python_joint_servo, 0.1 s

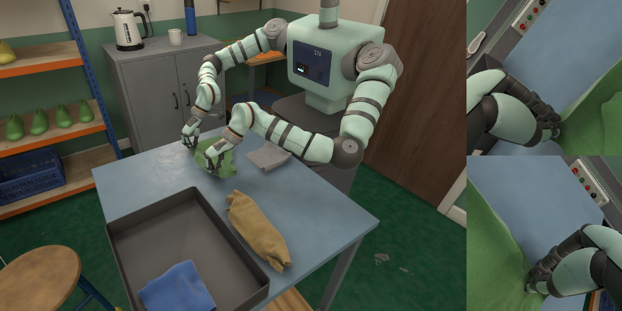R joints 66 40 -60 97 62 -88 91, 571 -93 14, -3 0 -100, 100 7 -3, 0, tips 13 31 106, 17 43 106, 5 43 106. L joints 58 36 -46 100 57 -96 85, 578 97 39, 3 -1 -100, -100 7 -3, 0, tips 11 -32 105, 18 -42 105, 4 -41 105. Torso joints 201. Base. Camera 858 672 576, -41 -68 -60, -85 52 -1
right.servo_j([1.146, 0.707, -1.050, 1.688, 1.074, -1.543, 1.584])
right.gripper.move(0.000)
right.move_thumb(0.013, 0.031, 0.106)
right.move_index(0.017, 0.043, 0.106)
right.move_middle(0.005, 0.043, 0.106)
left.servo_j([1.008, 0.628, -0.804, 1.738, 0.988, -1.682, 1.486])
left.gripper.move(0.000)
left.move_thumb(0.011, -0.032, 0.105)
left.move_index(0.018, -0.042, 0.105)
left.move_middle(0.004, -0.041, 0.105)
torso.move(0.201)
base.move(0.000, 0.000, 0.000)

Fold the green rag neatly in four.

right.servo_j([1.149, 0.716, -1.045, 1.706, 1.078, -1.555, 1.593])
right.move_thumb(0.016, 0.065, 0.090)
right.move_index(0.016, 0.025, 0.097)
right.move_middle(0.004, 0.032, 0.100)
left.servo_j([1.013, 0.628, -0.800, 1.745, 0.998, -1.697, 1.493])
left.move_thumb(0.016, -0.061, 0.091)
left.move_index(0.015, -0.022, 0.095)
left.move_middle(0.004, -0.032, 0.100)
